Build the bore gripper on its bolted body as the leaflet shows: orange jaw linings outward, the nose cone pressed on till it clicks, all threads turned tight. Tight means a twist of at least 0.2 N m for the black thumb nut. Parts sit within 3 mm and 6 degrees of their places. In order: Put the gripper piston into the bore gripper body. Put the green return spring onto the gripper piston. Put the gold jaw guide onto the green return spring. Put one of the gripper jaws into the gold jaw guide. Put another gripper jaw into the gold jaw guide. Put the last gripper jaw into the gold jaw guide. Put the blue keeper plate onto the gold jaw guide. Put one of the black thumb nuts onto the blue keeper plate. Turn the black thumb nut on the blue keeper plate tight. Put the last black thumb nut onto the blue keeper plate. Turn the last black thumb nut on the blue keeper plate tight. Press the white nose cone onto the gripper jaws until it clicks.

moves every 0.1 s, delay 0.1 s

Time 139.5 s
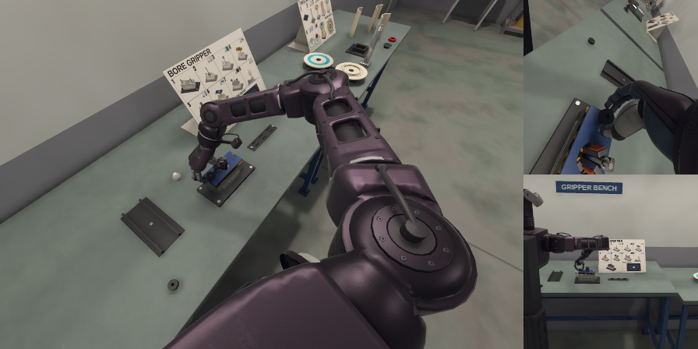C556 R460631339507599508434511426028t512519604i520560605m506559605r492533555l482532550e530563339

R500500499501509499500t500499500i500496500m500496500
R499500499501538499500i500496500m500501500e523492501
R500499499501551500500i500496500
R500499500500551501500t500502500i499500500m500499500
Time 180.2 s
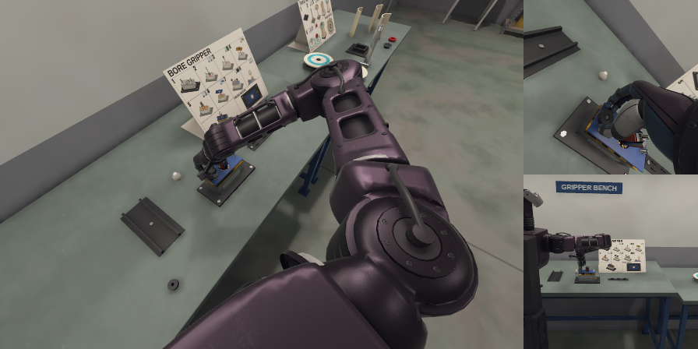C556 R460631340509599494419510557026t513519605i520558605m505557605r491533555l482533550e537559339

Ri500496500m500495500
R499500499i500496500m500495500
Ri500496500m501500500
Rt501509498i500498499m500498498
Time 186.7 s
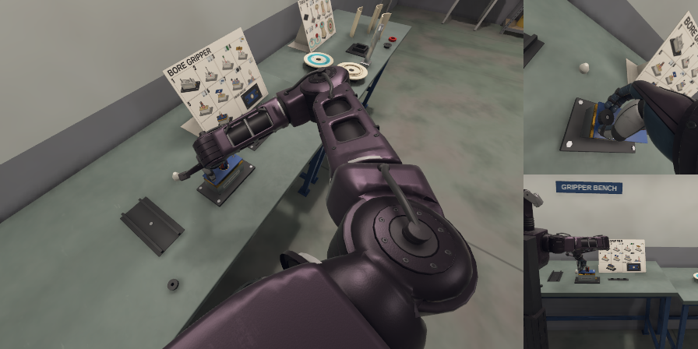C556 R460631340505599491449510585029t511518604i521559605m505560605r492533553l482533547e532561339

hold
hold
R499500498500487500500r500500501l500500501
R499500498500474500500
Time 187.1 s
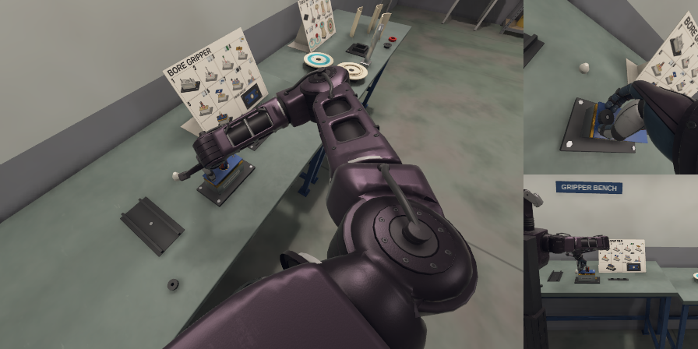C556 R460631340505599491447510584029t512518604i520560605m505560605r491534555l482533550e532561339

R500499499500468500500
R500499499500470500500
R499499499500481500500e504493500
hold
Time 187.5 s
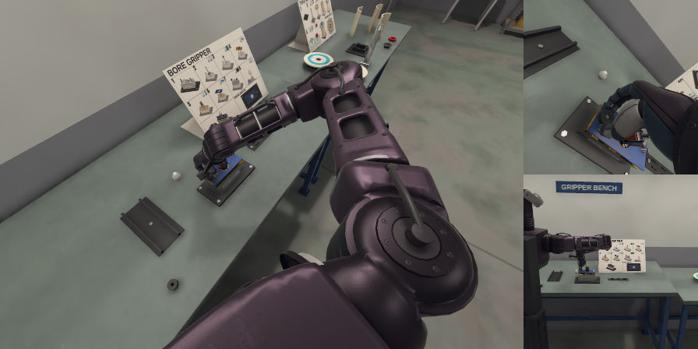C556 R460631340509599494417511555029t512518604i520560605m505560605r491534556l482533550e537559339

hold
Rt500504500i500497500m500495500
hold
Rt500499500i500496500m500495500
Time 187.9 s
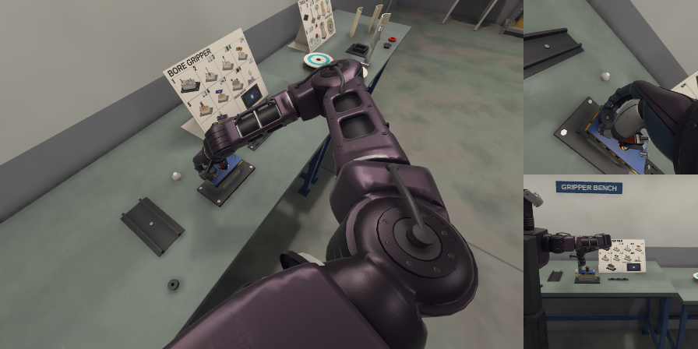C556 R460632340509599494416511553026t512519604i520559605m505558605r491534556l482533550e537558339

Ri500497500m500495500
Ri500496500m500495500
Rm500501500
Ri500496500
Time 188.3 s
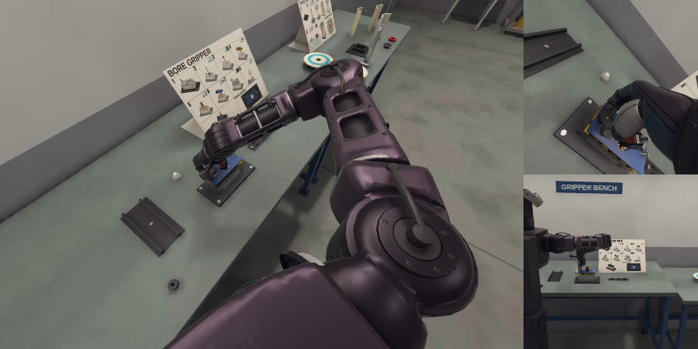C556 R460632340509599494416511553024t512518604i520554605m505554606r491534556l482533550e537558339

Ri500496500
Rt501506499i500499499m500496499
Rt502516497i499494498m500491497r500500498l500500498
R500500499500501500500l501500498
R500499499500509500500t502517496i499492498m500492497r500500497
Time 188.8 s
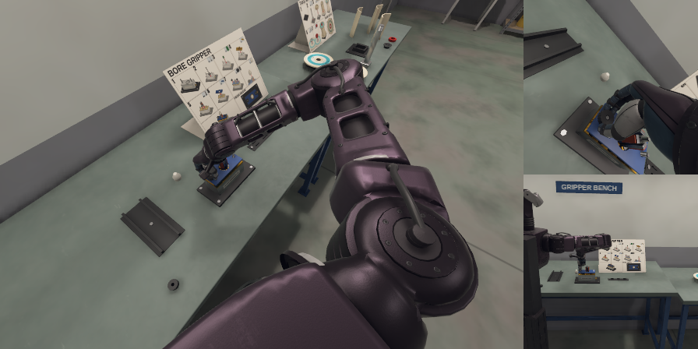C556 R460632340509599494416511553021t512520604i520553605m505553605r491534555l482533550e537558339

R500499499501517500500t502520494i499491497m499491496l501500498
R500500499501521500500t502521493i498490496m499490495r500500498
R500500499500521500500t504523493i498488496m499487495r500500498l500500498e492505500
R501499500500521500500t506525491i498487496m499486494r500500498l500500498
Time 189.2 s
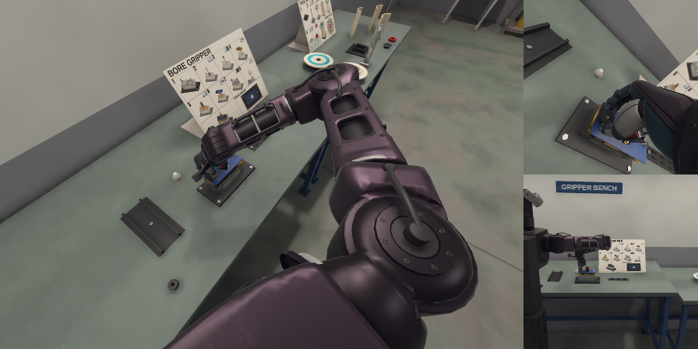C556 R460632340507599493428510569019t510521604i520552605m505553605r492534552l483533547e536561339

R501499500500520500500t508528489i498486495m499484493r500500498
R501500500500513500500t509531487i497486494m499483492r500500498l500501498
Rt510531487r500500498
Rt511531487r500501498
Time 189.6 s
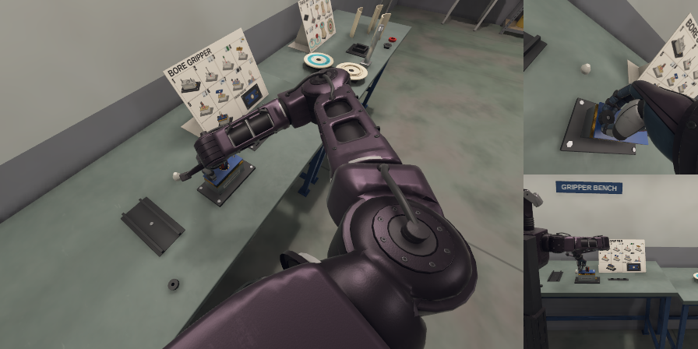C556 R460632340505599491448510585017t508522604i522550605m505553605r492534550l482533545e533562339

Ri496486494m500483492l500501499
hold
Rt509524492i497489496m500487495
Rt503509499i499496499m499495499
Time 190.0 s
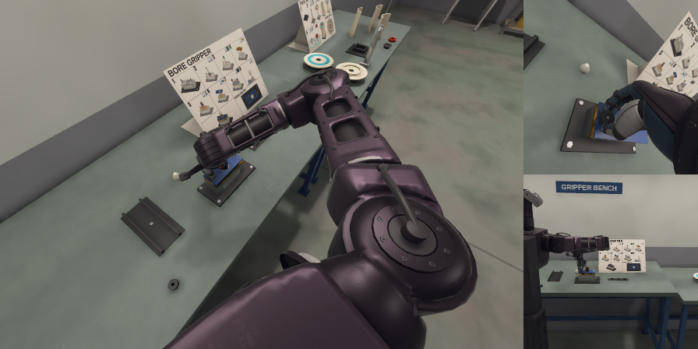C556 R460632340505599491449510585018t508522604i521550605m505553605r492535548l482535543e533563339

Rt500499500i500501500m499501500l500499501
Rt500497500i500503500m499503500
Rt500496499i500505499m500505499
Rt502496500i500508500m500506500r500499502l500500502
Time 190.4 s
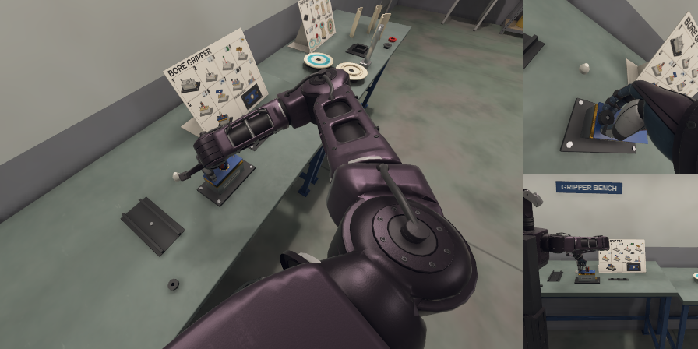C556 R460632340505599491449510585022t508519604i522553605m504555605r492535548l482534544e533562339

Rt503499500i499507500m501504500r500499505l500500503
R499499498t503501500i499504500
Rt503502500i499501500
Rr500500502l500500501
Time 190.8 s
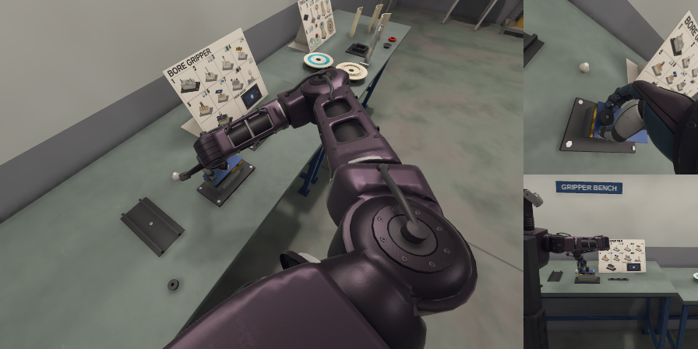C556 R460632340505599491449510585031t511517604i521560605m505560605r492534552l481534547e533562339

Rr500500502l500500501
Rr500500502l501499503
hold
Rl500500501
R499499499500498500500l500500501
R499499498500484500500
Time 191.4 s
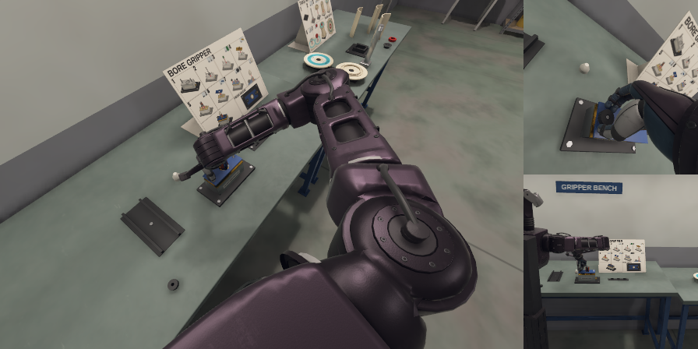C556 R460632340505599491449510585030t512518604i520560605m505560605r492534555l482533550e532562339

R499500498500469499500e513488501
R500500499500461500500
R500499499500462500500
R500499499501476501500
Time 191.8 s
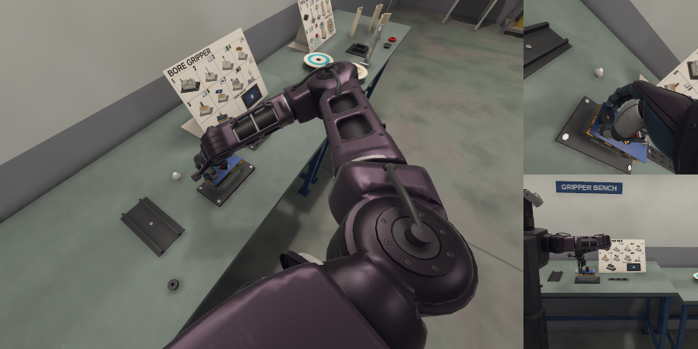C556 R460632340509599493421511561030t513518604i520560605m505560605r492534555l482533550e536559339

R499499499500491501500
hold
R499499499500500500500t500504500i500496500m500495500
hold
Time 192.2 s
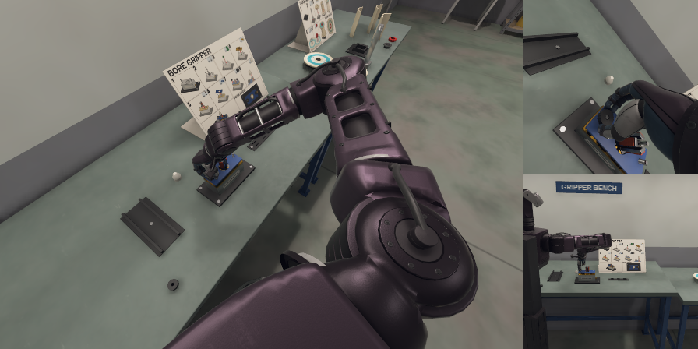C556 R460631340509599495410510542030t513518604i520560605m505560605r492534555l482533550e538557339

Rt500499500m500495500
Ri500496500m500495500
Rm500495500
Ri500496500m500495500
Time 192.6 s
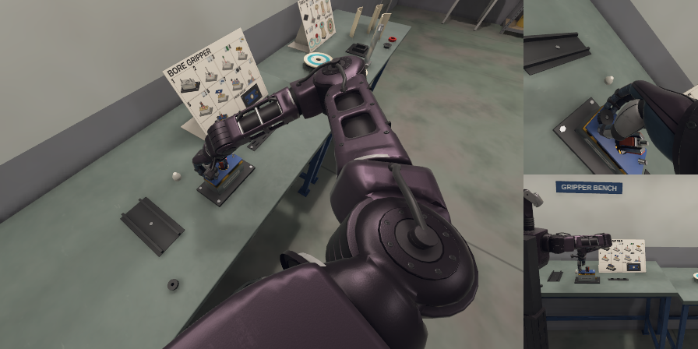C556 R460631340509599496410510542025t512518604i520556605m505554605r492534555l482533550e538557339

R500500498i500496500m500500499
Rm500501499
Rt501506499i499499499m500496498
Rt502518496i498493497m500489496r500501498l500500498
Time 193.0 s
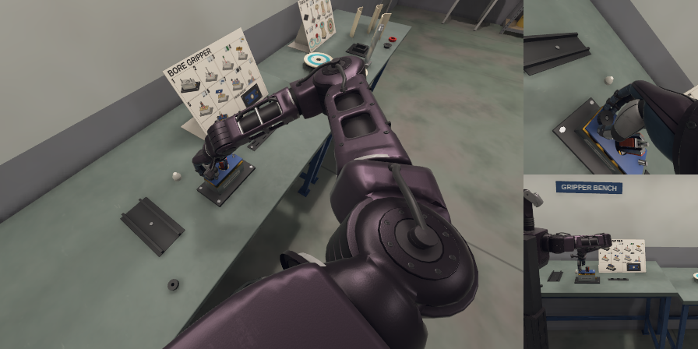C556 R460632340509599496410510542022t513518604i520553605m505552605r492534555l482533550e538557339

R500499498500501500500t502519495i498492497r500500497l501500498
R500499499500508500500t502520494i498490497m499488495
R500499499500516500500t502522494m499487495r500500498l501500498
R501500498500520499500t503523493i498489496m499487494r500500498
R501500499500521499500t505526491i498488496m499485493r500500498l500500498e493505500
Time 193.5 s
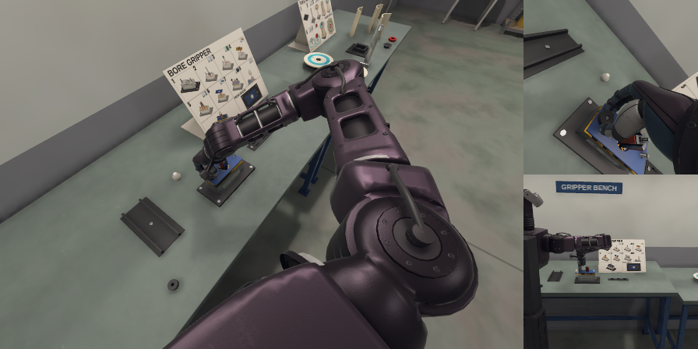C556 R460631340508599494417510555020t510520604i519552605m506552605r492534552l483533548e538559339

R501500499500521500500t507529489i498487495m498482491r500500498l500500498
R501500499500520500500t508530488r500500498
R501500499500520500500r500500498l500500498
R501499499500519499500t507523493i499491497m500486494
